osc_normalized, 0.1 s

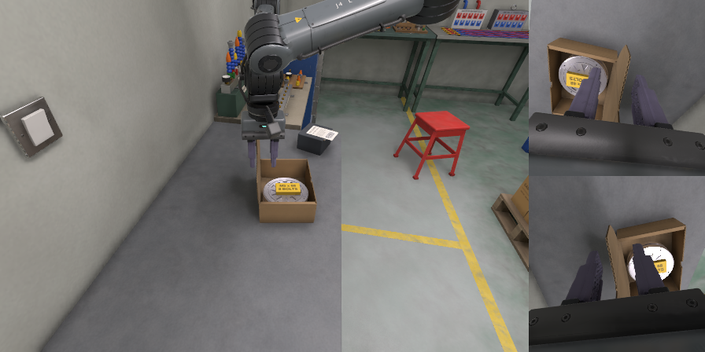R 237 -78 268, 0 0 -100, -66 75 0, 40. L 472 139 268, 0 0 -100, 71 -70 0, 40. Base. Camera 892 526 671, -58 -53 -62, -67 74 0

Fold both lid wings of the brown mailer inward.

[0.000, 0.000, 0.000, 0.000, 0.000, 0.000, 0.16, 0.003, -0.002, -0.001, 0.015, -0.002, -0.006, 0.14, 0.000, 0.000, 0.000]
